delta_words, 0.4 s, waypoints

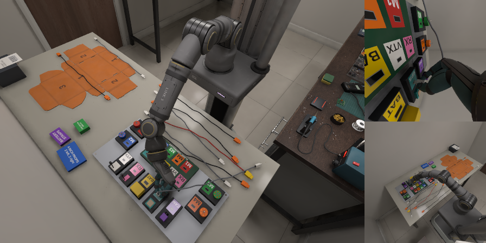R -40 651 170, -34 78 -53, 77 -10 -63, 3, tips 14 28 104, 13 49 106, 5 38 53. Base. Camera 696, 4 82 58, 100 -5 0

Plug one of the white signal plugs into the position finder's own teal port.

R left 1 down 5 tipnear 1 cw 1 tipright 1 close 3t500510497i501490497m500500500
